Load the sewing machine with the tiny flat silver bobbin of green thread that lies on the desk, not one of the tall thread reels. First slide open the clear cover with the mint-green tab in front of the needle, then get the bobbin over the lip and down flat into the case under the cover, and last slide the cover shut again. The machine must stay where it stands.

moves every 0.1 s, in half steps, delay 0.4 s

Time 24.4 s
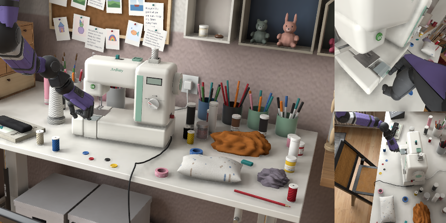C520 R434646628489594534599510503015t515524622i515571623m507536587r492531578l481532570e398560538

Ri499500500
hold
Ri500501500
hold
hold
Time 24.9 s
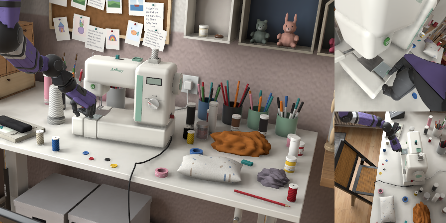C520 R435646631489594534599510503014t515524622i515570623m507536587r492531578l481532570e398561541

R498496494
R495488483t500495500i500507500
R493472467t500489500i500514500
R490456457i500511500
R490442457i500506500
R491436461
R493444467
R495456474
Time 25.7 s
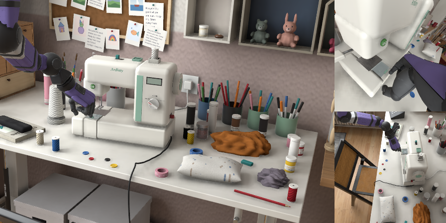C520 R434642627489594534599510503025t515518622i515580623m507536587r492531578l481532570e398559534

R495470483
R497482490
R499492496
hold
hold
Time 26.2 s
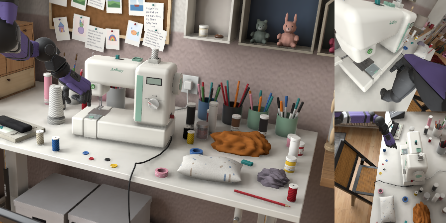C520 R432629618489594534599510503031t515513622i515583623m507536587r492531578l481532570e402557524

hold
hold
hold
hold
hold
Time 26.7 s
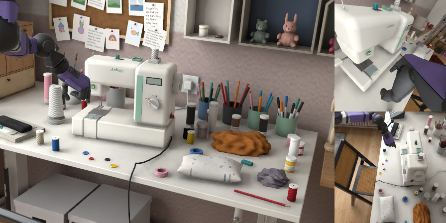C520 R432627617489594534599510503031t515513622i515583623m507536587r492531578l481532570e402556524

hold
hold
hold
hold
hold
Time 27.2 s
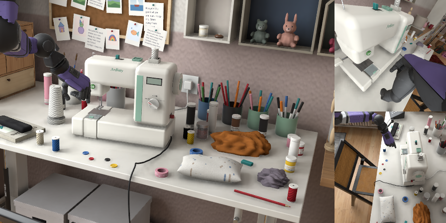C520 R432627617489594534599510503031t515513622i515583623m507536587r492531578l481532570e402556524

done
